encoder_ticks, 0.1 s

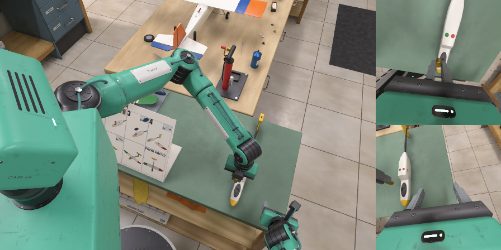R joints 80 20 -122 85 37 -14 -125, 655 36 106, 39 60 -70, 83 -55 -1, 75. L joints 71 39 -100 99 71 -72 -59, 550 186 98, -1 1 -100, 84 -55 -2, 15. Torso joints 827. Base. Camera 275 -210 1065, 11 57 -81, 98 -19 0
2959,2275,665,3016,2466,1892,621,75,2850,2486,913,3169,2851,1228,1380,15,827,0,0,2048

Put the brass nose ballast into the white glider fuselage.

3016,2267,591,2979,2529,1968,611,75,2839,2441,897,3121,2844,1254,1386,6,827,0,0,2048
